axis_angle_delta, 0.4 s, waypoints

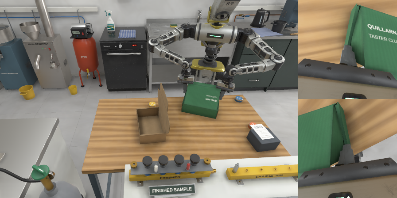R 403 -149 106, 14 8 -99, -5 -99 -9, 0. L 420 100 106, 14 -10 -99, -8 -99 9, 0. Base. Camera 1552 -125 883, -77 -20 -61, -26 97 1

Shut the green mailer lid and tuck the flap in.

right position: -3.0 -1.6 -4.7; rotation: -0.87 -0.49 -0.11 7.4; gripper: 0.1
left position: -2.8 1.9 -4.7; rotation: 0.80 -0.57 0.16 7.2; gripper: 0.0
base: 0.0 0.0 0.0
